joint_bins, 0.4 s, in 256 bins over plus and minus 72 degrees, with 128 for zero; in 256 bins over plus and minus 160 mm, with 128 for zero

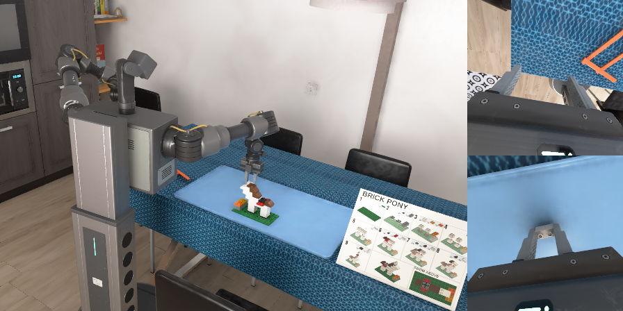R joints 96 31 -124 79 -61 11 -38, 589 -330 24, 0 0 -100, -7 -100 0, 31. L joints -47 136 40 121 -60 16 149, 450 350 188, 0 0 -100, -17 -99 0, 85. Torso joints 670. Base. Camera -1214 -964 1025, 84 34 -41, 40 -91 7

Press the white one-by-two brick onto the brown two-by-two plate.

130 131 129 132 127 126 132 45 128 128 128 128 128 128 128 197 128 128 128 128
